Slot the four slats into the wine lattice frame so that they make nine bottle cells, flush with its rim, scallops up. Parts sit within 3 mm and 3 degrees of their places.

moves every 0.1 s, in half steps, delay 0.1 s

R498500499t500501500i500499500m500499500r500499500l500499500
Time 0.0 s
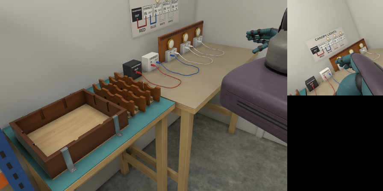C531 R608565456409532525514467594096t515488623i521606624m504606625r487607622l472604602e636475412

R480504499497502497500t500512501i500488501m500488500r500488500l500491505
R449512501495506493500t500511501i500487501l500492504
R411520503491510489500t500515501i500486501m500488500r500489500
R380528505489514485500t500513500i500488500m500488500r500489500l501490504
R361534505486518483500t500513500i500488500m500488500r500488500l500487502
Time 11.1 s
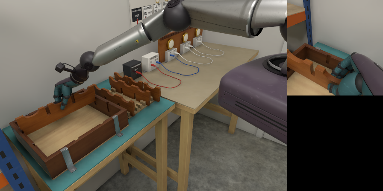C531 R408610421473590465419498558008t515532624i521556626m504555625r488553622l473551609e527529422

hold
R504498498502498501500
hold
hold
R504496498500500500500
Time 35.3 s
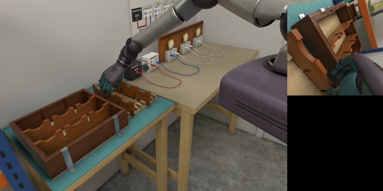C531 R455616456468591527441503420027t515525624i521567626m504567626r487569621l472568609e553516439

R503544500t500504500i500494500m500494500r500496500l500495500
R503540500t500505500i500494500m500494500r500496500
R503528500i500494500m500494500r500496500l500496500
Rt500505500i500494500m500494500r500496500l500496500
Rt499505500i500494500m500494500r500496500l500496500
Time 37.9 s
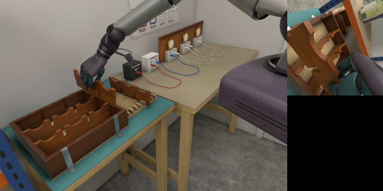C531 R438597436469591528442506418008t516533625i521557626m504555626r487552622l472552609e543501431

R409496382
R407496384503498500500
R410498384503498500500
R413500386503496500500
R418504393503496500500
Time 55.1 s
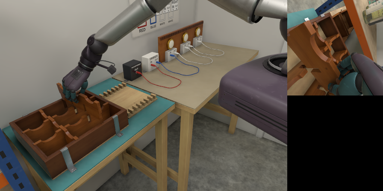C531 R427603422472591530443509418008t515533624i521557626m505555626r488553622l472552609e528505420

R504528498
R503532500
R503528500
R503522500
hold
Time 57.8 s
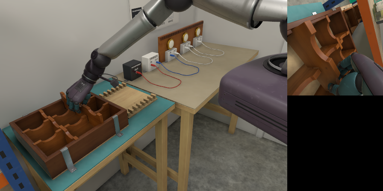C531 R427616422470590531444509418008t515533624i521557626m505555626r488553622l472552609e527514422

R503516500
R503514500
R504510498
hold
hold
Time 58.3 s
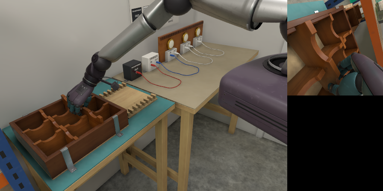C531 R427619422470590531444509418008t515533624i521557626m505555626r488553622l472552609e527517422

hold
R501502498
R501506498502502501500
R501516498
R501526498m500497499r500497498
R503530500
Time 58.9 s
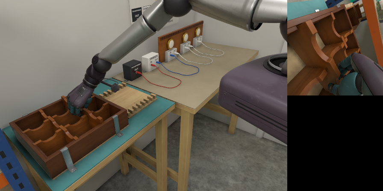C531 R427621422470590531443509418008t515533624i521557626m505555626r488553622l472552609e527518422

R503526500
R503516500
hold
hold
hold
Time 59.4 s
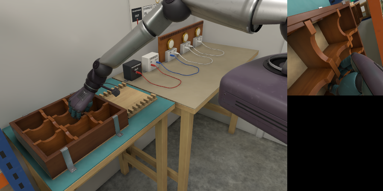C531 R427625422470590531443509418008t515533624i521557626m504555626r487552621l472552609e526522422

Rt500508498i500495499m500498499r501499500
R503498500t500503500i500498500m500499500r500499500
R503496500t500499500i500501500m500501500r500501500l500501500
R503490500t500497500i500504500m500504500r500503500l500504500
R503468500t500495500i500506500m500506500r500505500l500506500
R504442498t500489499i500513499m500514499r500513500l499516500
R504410498t500494500i500509500m500511500r500511500l500512500
R508390497t500497500r500510500l500509500
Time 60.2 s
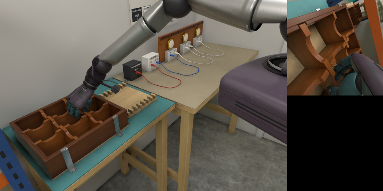C531 R427620422470590531443509419025t515525624i521566625m504565625r487561621l472562609e527519422

R523382491t500501500i500501500r500506500l500506500
R544386485
R566404478l500503500
R580422471
R580442471
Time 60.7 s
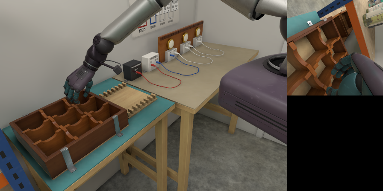C531 R433600419469590532443509419030t515524624i521569625m504569626r487569621l472571609e533500423

R566458475
R546474484
hold
hold
hold
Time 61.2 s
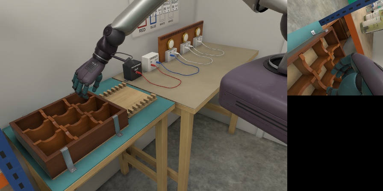C531 R443593416470590532443509419030t515524624i521569625m504569626r487569621l472571609e541488424

hold
hold
hold
hold
hold
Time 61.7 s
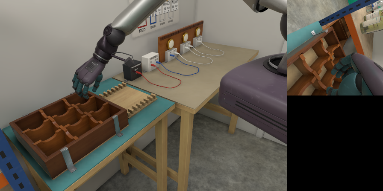C531 R443593416470590531443509419030t515524624i521569625m504569626r487569621l472571609e542488424

hold
hold
hold
hold
hold
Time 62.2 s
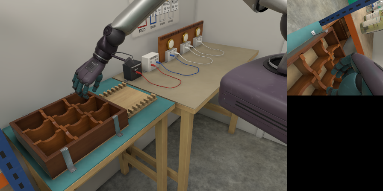C531 R443593416470590531443509419030t515524624i521569625m504569626r487569621l472571609e542488424

done
